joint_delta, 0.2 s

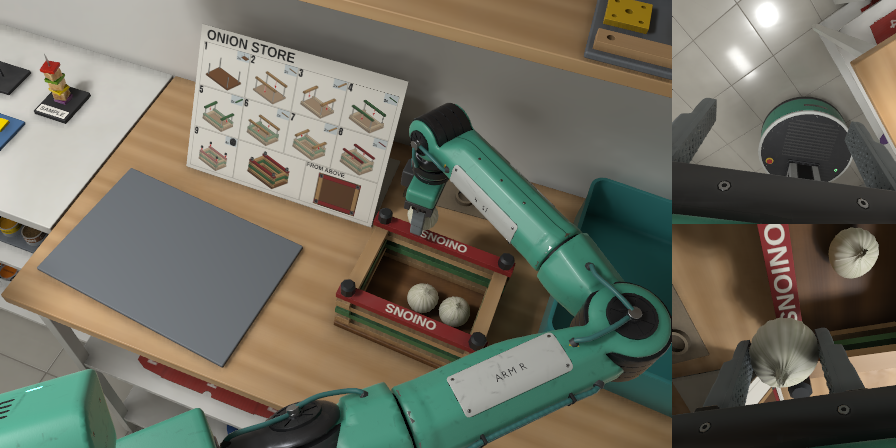R joints 42 98 -39 105 -84 91 148, 426 -608 157, 0 -1 -100, -67 74 0, 52. L joints 100 42 -89 88 97 -98 46, 645 251 212, 0 0 -100, 0 -100 0, 110. Torso joints 617. Base. Camera -114 -180 1060, 52 -25 -81, -40 -91 2

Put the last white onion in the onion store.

R506547469598530459563497 L499500500500499501500500
